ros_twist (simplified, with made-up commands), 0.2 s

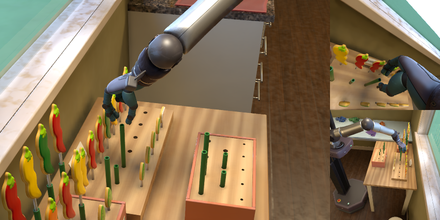R 672 313 195, 0 0 -100, 99 -14 0, 25, tips 15 27 124, 23 67 125, 6 67 125, -10 40 66, -22 39 59. Base. Camera 250 1181 863, 28 -78 -56, -94 -34 2

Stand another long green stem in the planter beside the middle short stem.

twist: {linear: {x: 0.001, y: 0.001, z: -0.094}, angular: {x: -0.01, y: 0.01, z: -0.04}}
gripper: {position: 0.025}
thumb: {thumb_x: 0.000, thumb_y: 0.000, thumb_z: 0.000}
index: {index_x: 0.000, index_y: 0.000, index_z: 0.000}
middle: {middle_x: 0.000, middle_y: 0.000, middle_z: 0.000}
ring: {ring_x: 0.000, ring_y: 0.000, ring_z: 0.000}
little: {little_x: 0.000, little_y: 0.000, little_z: 0.000}
cmd_vel: {linear: {x: 0.000, y: 0.000}, angular: {z: 0.00}}
